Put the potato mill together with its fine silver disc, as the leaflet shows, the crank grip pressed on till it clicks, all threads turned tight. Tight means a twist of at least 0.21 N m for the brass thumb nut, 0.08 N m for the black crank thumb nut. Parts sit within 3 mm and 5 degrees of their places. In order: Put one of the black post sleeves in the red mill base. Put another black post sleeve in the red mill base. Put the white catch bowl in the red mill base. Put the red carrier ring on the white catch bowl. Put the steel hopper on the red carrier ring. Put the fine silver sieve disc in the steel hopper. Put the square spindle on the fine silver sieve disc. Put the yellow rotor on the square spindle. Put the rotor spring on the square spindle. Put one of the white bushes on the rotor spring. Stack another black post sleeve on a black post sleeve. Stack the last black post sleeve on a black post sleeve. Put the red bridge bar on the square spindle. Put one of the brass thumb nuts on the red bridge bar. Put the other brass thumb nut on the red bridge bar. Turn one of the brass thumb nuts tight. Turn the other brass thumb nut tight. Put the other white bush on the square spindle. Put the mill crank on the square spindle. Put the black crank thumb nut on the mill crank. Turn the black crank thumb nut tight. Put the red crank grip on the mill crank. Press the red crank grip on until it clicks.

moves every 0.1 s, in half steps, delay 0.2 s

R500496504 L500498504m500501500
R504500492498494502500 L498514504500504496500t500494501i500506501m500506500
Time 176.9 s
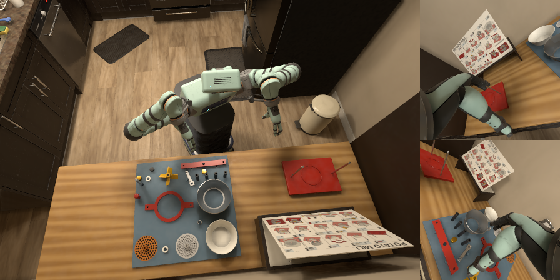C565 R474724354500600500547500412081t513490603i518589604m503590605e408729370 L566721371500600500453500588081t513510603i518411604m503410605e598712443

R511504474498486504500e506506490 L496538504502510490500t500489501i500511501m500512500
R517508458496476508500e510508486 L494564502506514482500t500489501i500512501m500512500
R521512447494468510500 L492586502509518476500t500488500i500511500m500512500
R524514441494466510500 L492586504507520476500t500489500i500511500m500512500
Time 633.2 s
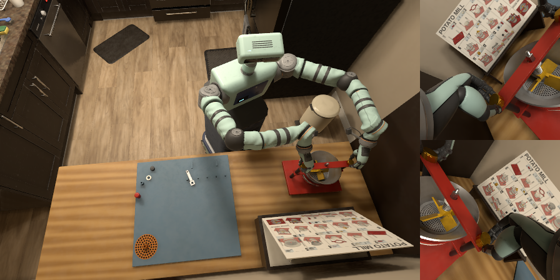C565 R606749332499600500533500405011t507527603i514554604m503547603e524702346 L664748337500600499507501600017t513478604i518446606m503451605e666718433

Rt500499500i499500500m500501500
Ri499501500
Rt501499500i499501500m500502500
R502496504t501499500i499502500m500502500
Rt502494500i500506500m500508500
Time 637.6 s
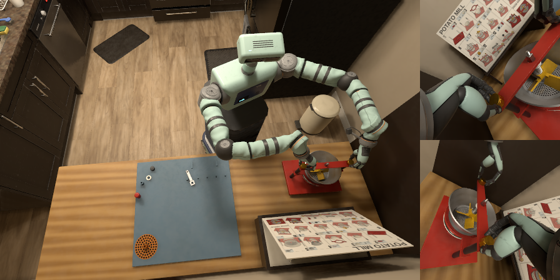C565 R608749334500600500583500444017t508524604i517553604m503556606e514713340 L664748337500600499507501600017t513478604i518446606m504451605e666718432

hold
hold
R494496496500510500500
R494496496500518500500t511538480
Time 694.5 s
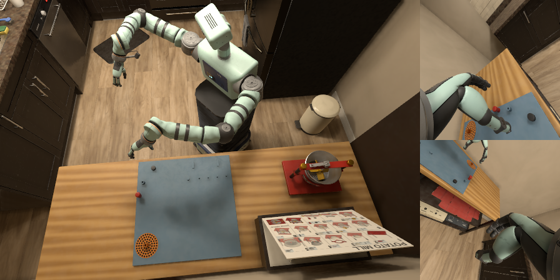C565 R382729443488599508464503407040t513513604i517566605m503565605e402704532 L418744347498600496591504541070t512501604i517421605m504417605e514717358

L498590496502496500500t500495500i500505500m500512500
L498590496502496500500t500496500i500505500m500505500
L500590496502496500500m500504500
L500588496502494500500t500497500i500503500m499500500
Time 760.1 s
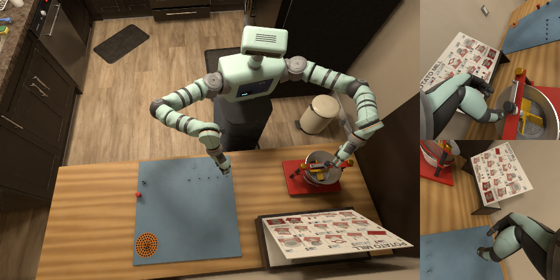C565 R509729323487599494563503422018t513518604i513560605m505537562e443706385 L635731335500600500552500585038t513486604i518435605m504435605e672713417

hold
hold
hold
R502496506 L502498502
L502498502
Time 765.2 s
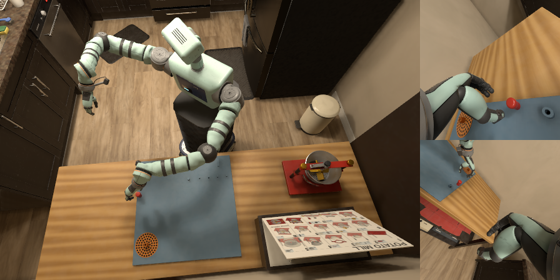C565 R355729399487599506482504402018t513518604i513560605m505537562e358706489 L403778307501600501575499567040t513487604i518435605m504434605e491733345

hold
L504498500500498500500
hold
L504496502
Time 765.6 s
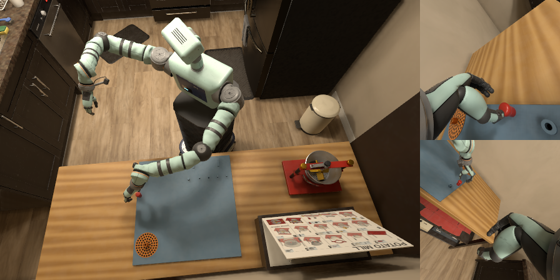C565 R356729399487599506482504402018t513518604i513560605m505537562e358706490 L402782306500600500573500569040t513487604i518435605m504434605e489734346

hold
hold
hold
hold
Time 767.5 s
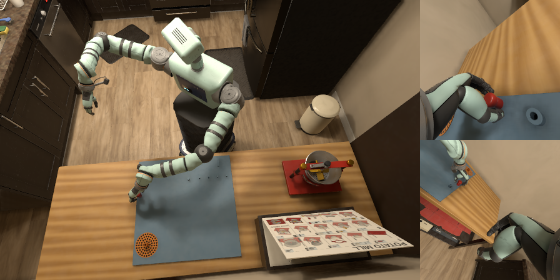C565 R356729399487599506482504402018t513518604i513560605m505537562e358706490 L403793308500600500573500569032t513483604i518439605m504438605e492740346

Lt500497500i500505500m500505500
Lt500497500i500505500m500505500
Lt500497500i500505500m500505500
Lt500496500i500505500m500505500
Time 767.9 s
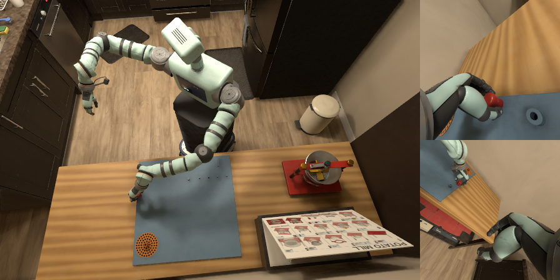C565 R356729399487599506482504402018t513518604i513560605m505537562e358706490 L403793308500600500573500569023t513480604i518444605m504444605e492740346

Li500505500m500505500
Lt500501500i500501500m500506500
Lt500499500i500501500m500501500
Lt500493499i500503499m500501499
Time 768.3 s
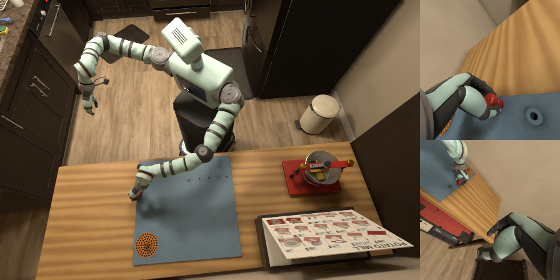C565 R356729399487599506482504402018t513518604i513560605m505537562e358706490 L403793308500600500573500569017t513479605i518448606m504449606e492740346

Lt501488497i500506498m500501498
L504494502t500491498i500505498
L504478502t500492498i499506498m500504498
L506458500m500504499e502476494
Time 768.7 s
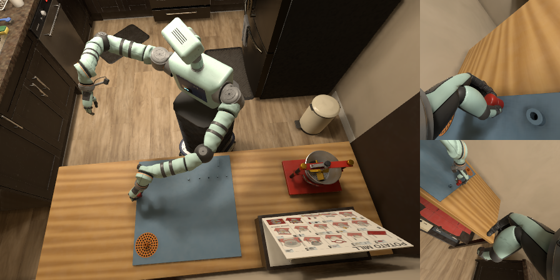C565 R356729399487599506482504402018t513518604i513560605m505537562e358706490 L403793308500600500573500569015t513477604i518449605m504449605e492740346

L518438494500504500500e516466486
L534422489500506500500e533462481
L544414487500506500500t501491498
L546412485500506500500t501490498i500507498
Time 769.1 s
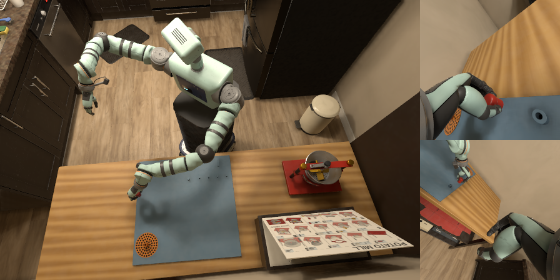C565 R355729399487599506482504402018t513518604i513560605m505537562e358706490 L406783307500600500574500567015t513477604i517449605m503449605e496733343

L546412483500506500500t501489497m500504498
L546412483500506500500
L546412483502506500500
L546412483502506500500i499507498
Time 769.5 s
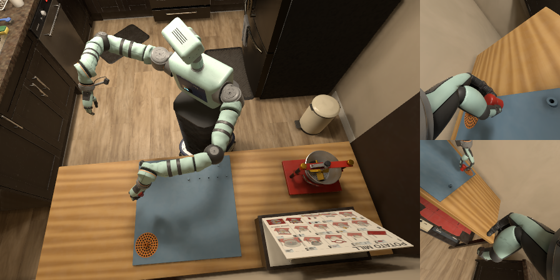C565 R356729399487599506482504402018t513518604i513560605m505537562e358706490 L417762303500600499577501564015t513477604i518450605m503449605e506724339

L546412485500506500500
L546412485500506500500
L546412483500506500500
L544418485500506498500
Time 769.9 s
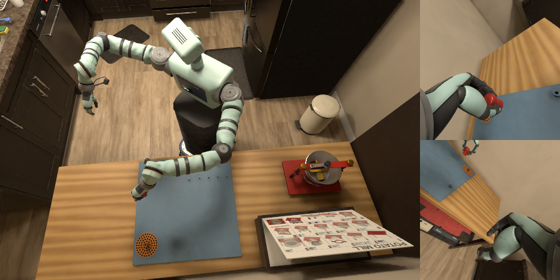C565 R356729399487599506482504402018t513518604i513560605m505537562e358706490 L426743299499600500580501560015t513477604i517449605m503449605e513716338

L536432487500506498500
L528446493
L516470496500502500500
hold
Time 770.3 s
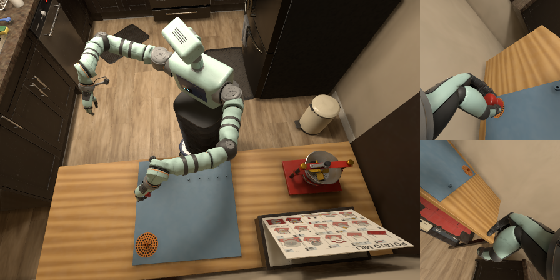C565 R356729399487599506482504402018t513518604i513560605m505537562e358706489 L434729296500600500582500557015t513477604i517449605m503449605e516710339

L502498502
hold
hold
B500500505
B500501513
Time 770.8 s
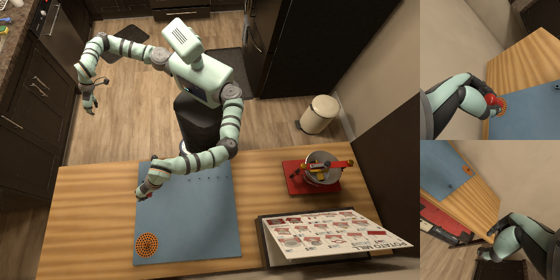C565 R356729399487599506482504402018t513518604i513560605m505537562e358706489 L435727296500600500583500556015t513477604i517449605m503449605e516709339

B500502522
B499503531
B499503540
B499504548
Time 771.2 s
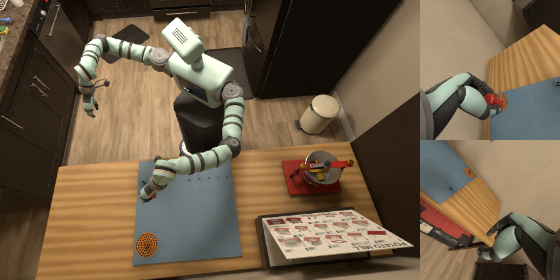C565 R360730390487599505489504401018t513518604i513560605m505537562e357706481 L446727293500600500579500561015t513477604i517449605m503449605e525709341

B499505556
B499505562
B499505568
B499506572
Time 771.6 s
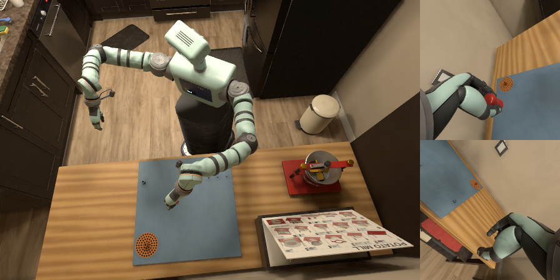C565 R376729369486599503505504400018t513518604i513560605m505537562e358706458 L476727287500600500568500574015t513477604i517449605m503449605e546709347

B499507575
B499507578
B498507580
B498506580
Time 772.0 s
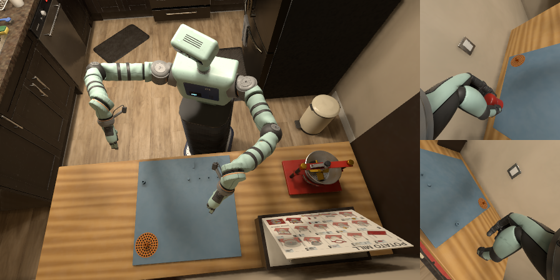C565 R403729344486599500528504404018t513518604i513560605m505537562e365706427 L520727288500600500549500587015t513477604i517449605m503449605e573709363

B499506579
B499506576
B498506574
B498506570
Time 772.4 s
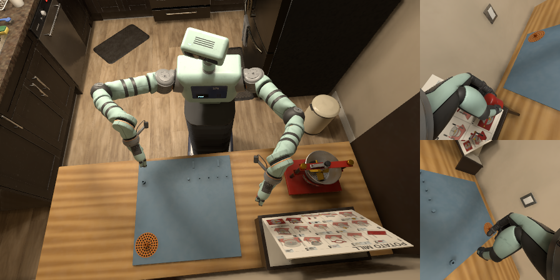C565 R436729326486599496551504414018t513518604i513560605m505537562e379706397 L563727299500600500526500596015t513477604i517449605m503449605e597709385

Lt500489497i500508497m501504499 B499506565
B500505558
B499504551
B499504544
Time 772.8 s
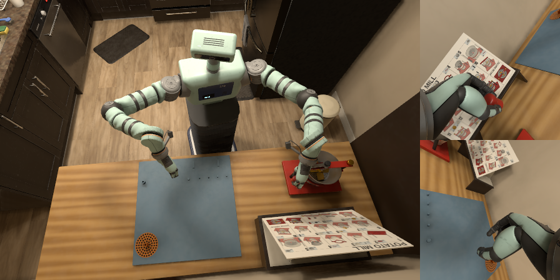C565 R464729318487599494565504424018t513518604i513560605m505537562e397706375 L593727315500600500508500600015t512477604i518450605m504449605e613709407

Lt500492499i500505499m500503499 B500503536
B500502527
Lt501492498 B499501518
B500501509
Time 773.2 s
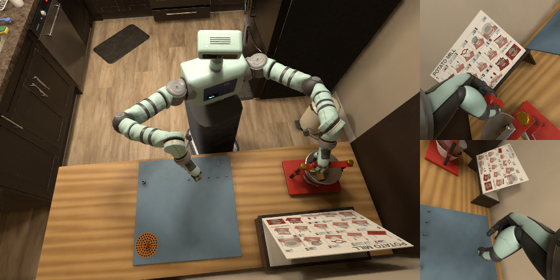C565 R485729315488599492575504434018t513518604i513560605m505537562e408706364 L614727329500600500495500600015t512477605i518450605m504449606e619709421

hold
hold
hold
hold
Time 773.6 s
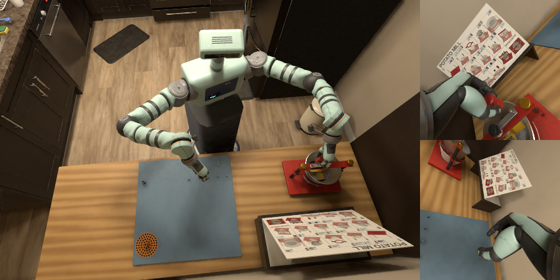C565 R487729315488599492576504435018t513518604i513560605m505537562e410706363 L616727331500600500493500600015t512477604i518450606m504449606e620709423

hold
L504510506
L506526506500498500500
L504534504t502492498i499505498
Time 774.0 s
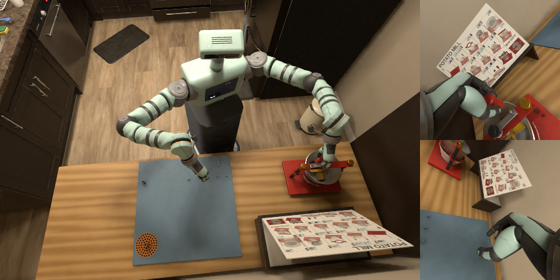C565 R487729315488599492576504435018t513518604i513560605m505537562e410706363 L616728331500600500493500600015t512477604i518450606m504449606e621710424

L502534502
L500520502
hold
hold
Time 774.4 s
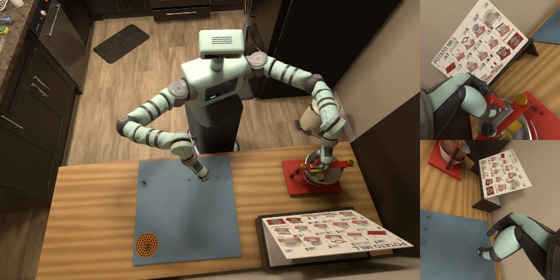C565 R487729315488599492576504435018t513518604i513560605m505537562e410706363 L617735331500600500493500600015t513477604i518450605m504449606e622713425

hold
L500504506
L502512508
L502512508
L500512504
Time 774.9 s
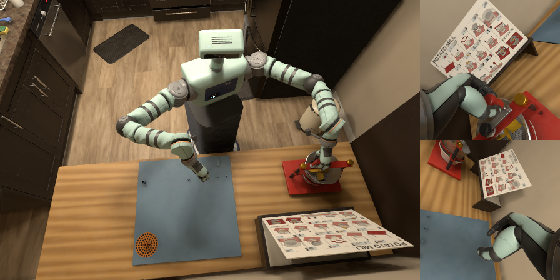C565 R487729315488599492576504435018t513518604i513560605m505537562e410706363 L617736332500600500492500600015t513477604i518450605m504449606e623714425

L500512504
L498514504
L498516504
L498518504
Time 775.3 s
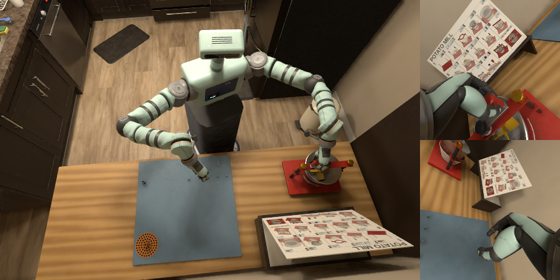C565 R487729315488599492576504435018t513518604i513560605m505537562e410706363 L617740332500600500492500600015t513477604i518450605m504449606e624716426

L500512504
hold
hold
hold
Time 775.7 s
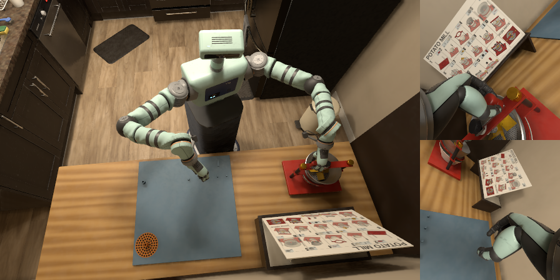C565 R487729315488599492576504435018t513518604i513560605m505537562e410706363 L617743332500600500492500600015t513477604i518450605m504449606e624718427

Lt501496499i500503499m500502499
Lt501500500i500501500m500501500
Lt500501500i500499500m500499500
Lt500501500i500498500m500498500
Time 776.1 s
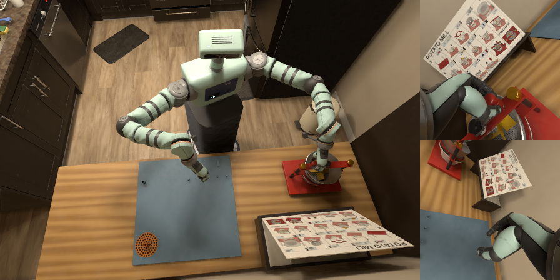C565 R487729315488599492576504435018t513518604i513560605m505537562e410706363 L617743332500600500493500600017t513478604i518449606m504449606e624718427

Lt500502500i500497500m500497500
Lt500503500i500497500m500496500
Lt500507500i500490500m500489500
Lt500505500m500491500
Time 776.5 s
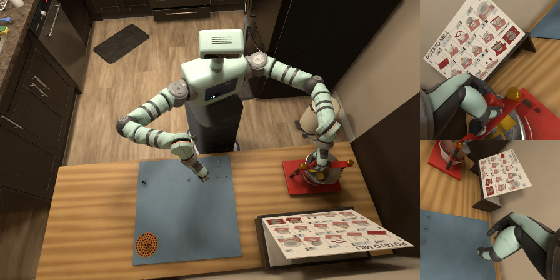C565 R487729315488599492576504435018t513518604i513560605m505537562e410706363 L617743332500600500493500600023t513481604i518446606m504445606e624718427

Lt500502500
hold
hold
hold
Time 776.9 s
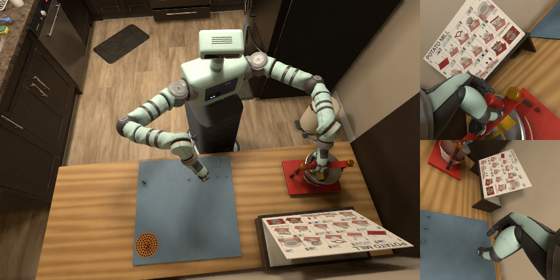C565 R487729315488599492576504435018t513518604i513560605m505537562e410706363 L617743332500600500493500600034t513484604i518438606m504437606e624718427

L500488502
L500472502
L498460502
L498458504
L500468504498500500500
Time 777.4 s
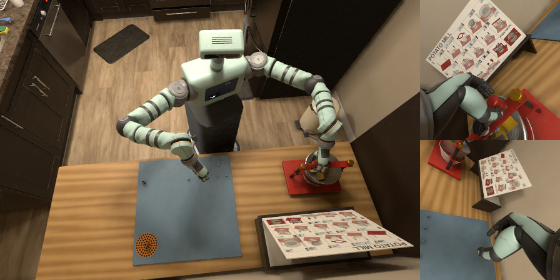C565 R487729315488599492576504435018t513518604i513560605m505537562e410706363 L617737332500600500493500600034t513484604i518438606m504437606e623715426

L500484504
L500494502
hold
hold
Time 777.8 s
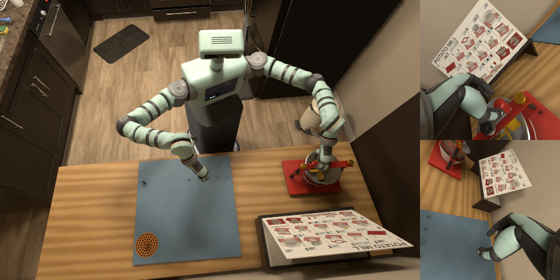C565 R487729315488599492576504435018t513518604i513560605m505537562e410706363 L617735332500600500493500600034t513484604i518438606m504437606e623714426

hold
Lt500497500i500503500m500504500
Lt500491500i500509500m500509500
Lt500494499i499506499m500503499
Lt502477493i499515496m500508497
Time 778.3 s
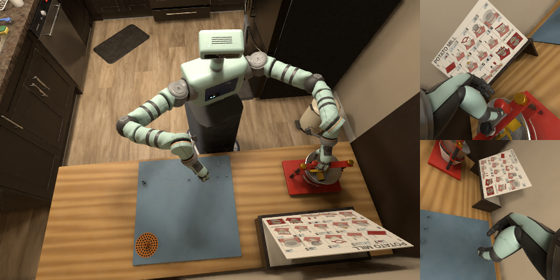C565 R487729315488599492576504435018t513518604i513560605m505537562e410706363 L617735332500600500493500600028t513481604i518441606m504441606e623714426

Lt499498500i500504500m500505500
Lt499501501i500502501m500504501
Lt499505503m500502501
Lt501492498i500507498m500503499
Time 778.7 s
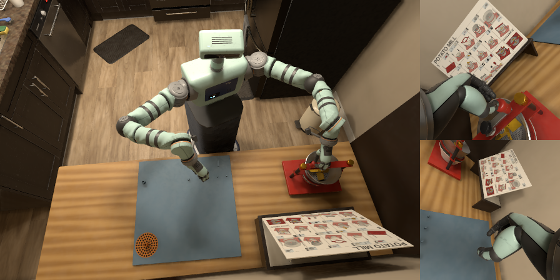C565 R487729315488599492576504435018t513518604i513560605m505537562e410706363 L617735332500600500493500600011t513472603i518449605m504448605e623714426

Lt504470486i499521491m500511495
Lt500496499i500503499m500502499
Lt499508503i500493502m500498501
L496502506
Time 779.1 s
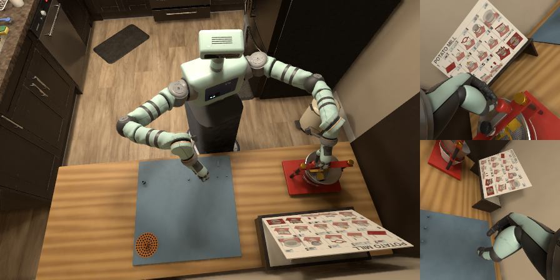C565 R487729315488599492576504435018t513518604i513560605m505537562e410706363 L617735332500600500493500600000t513463601i517454604m504454603e623714426

L494508510
L494512508t500503501
L496512506
L500512504
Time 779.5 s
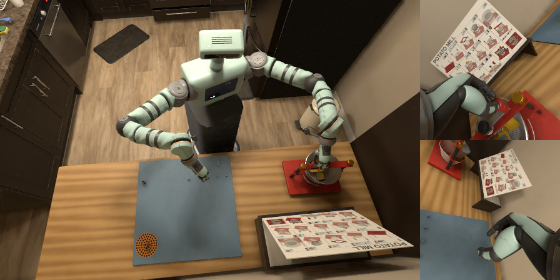C565 R487729315488599492576504435018t513518604i513560605m505537562e410706363 L616737333500600499493501600009t513471604i517449605m504450605e624715427

L502514504502500500500m500499501
L504518504m500498502
L504522506m500497503
Lm500496504
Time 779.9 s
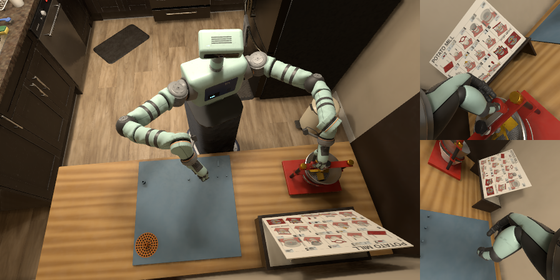C565 R487729315489599492576503435018t513518604i513560605m505537562e410706363 L615738333500600499493501600010t513472605i517449605m504451602e624715427

L504522504t500497499m500494504
Lt501491498i500504499m500497503
Lt500492498i500503499
hold
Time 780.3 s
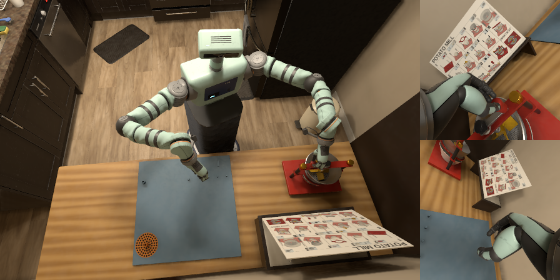C565 R487729315489599492576503435018t513518604i513560605m505537562e410706363 L615738333501600499493501600009t513471604i517449605m504449602e624716427

L504524504
L506530504
L506532504
L506532504
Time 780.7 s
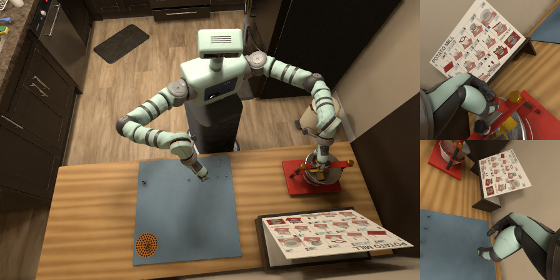C565 R487729315489599492576503435018t513518604i513560605m505537562e410706363 L615738334501600499493502600009t513470604i518449605m504448602e624716427

L506532504
hold
hold
L504518502
L504504500
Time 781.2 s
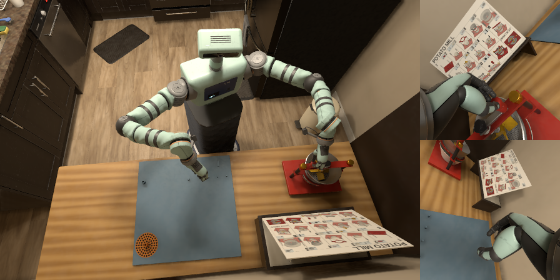C565 R487729315489599492576503435018t513518604i513560605m505537562e411706363 L615738334501600498493502600009t513470604i518449605m504448602e624716427

L502488500
L502478502
L500480504i500502500
Lt500507501i500498501m500501500
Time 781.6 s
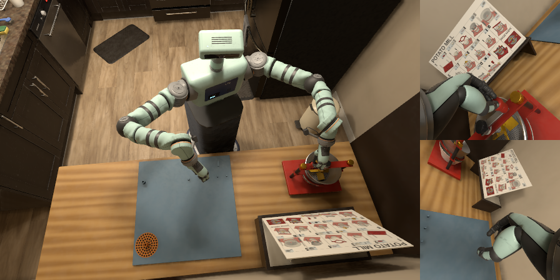C565 R488730315488599492576504435018t513518604i513560605m505537562e410706363 L616736333500600500493500600003t513466603i517452604m504448605e623714426

Lt500507502
Li500497501
Lt500503501
hold
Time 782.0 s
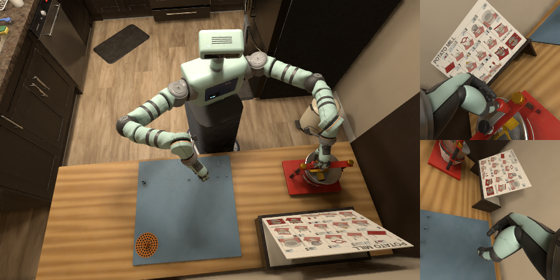C565 R487729315488599492576503435018t513518604i513560605m505537562e410706363 L616735333500600500493500600009t513471604i517450605m504449605e623714426

hold
L500500502
hold
hold
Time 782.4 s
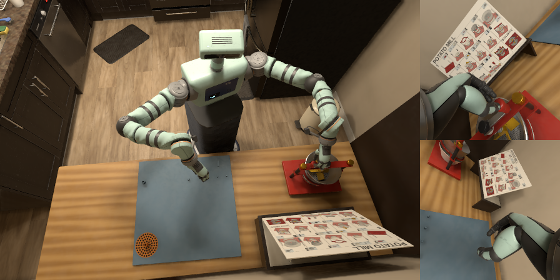C565 R487729315488599492576504435018t513518604i513560605m505537562e410706363 L616735333500600500493500600010t513472605i517449605m504449605e623714426

hold
Lt500506500i500494500m500495501
Lt500511500i500489500m500489501
Lt500512500i500488500m500488500
Li500492500
hold
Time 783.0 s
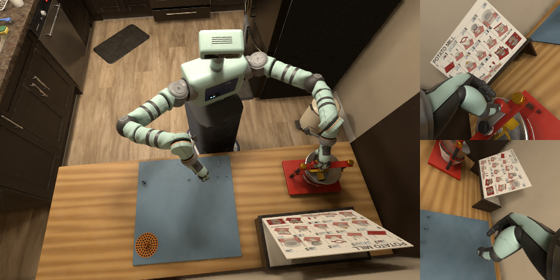C565 R487729315488599492576504435018t513518604i513560605m505537562e410706363 L616735333500600500493500600024t513479605i518442605m504442606e623714426

hold
hold
hold
L502502504
L506512504
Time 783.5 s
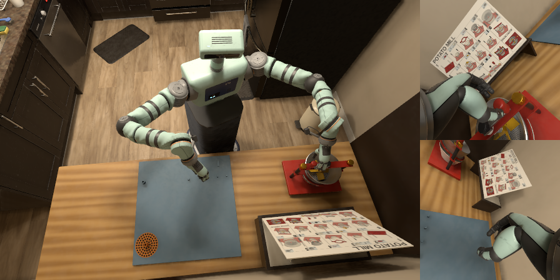C565 R487729315488599492576504435018t513518604i513560605m505537562e410706363 L616736333500600500493500600036t513485605i518436605m504436605e623714426

L506522502
L504528502
L502526504
L500520504
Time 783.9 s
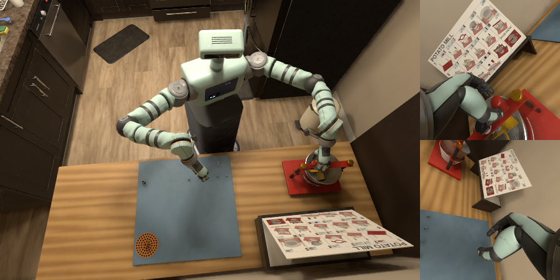C565 R487729315488599492576504435018t513518604i513560605m505537562e410706363 L617740333500600500493500600036t513485605i518436605m504436605e624716427

L498512502
hold
hold
hold
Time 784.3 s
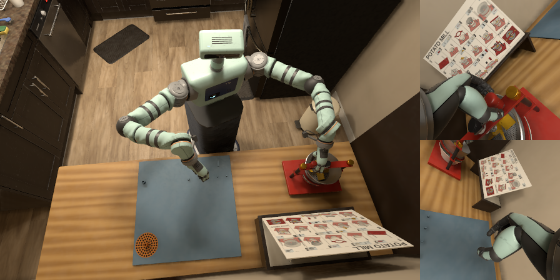C565 R487729315488599492576504435018t513518604i513560605m505537562e410706363 L617744333500600500493500600036t513485605i518436605m504436605e625718427

hold
hold
L500496504
hold
L500496504
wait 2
Lt500494500i500505500m500504500
hold
Lt500494500i500505500m500504500
Lt500495500i500505500m500504500
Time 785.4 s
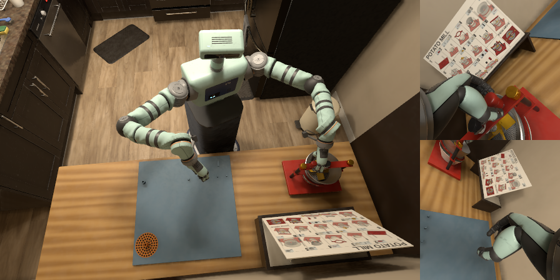C565 R487729315488599492576504435018t513518604i513560605m505537562e410706363 L617744333500600500493500600029t513481605i518440605m504439605e625718427

Lt500495500i500505500m500504500
Lt500496500i500505500m500504500
Lt500496500i500506500m500504500
Lt500501500i500501500m500504501
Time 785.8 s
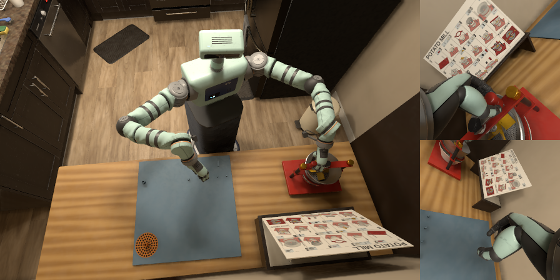C565 R487729315488599492576504435018t513518604i513560605m505537562e410706363 L617744333500600500493500600020t513476605i518445606m504444605e625718427

Lm500504500
Lm500505500
Lm500506500
Lt500494499i500504499m500501500
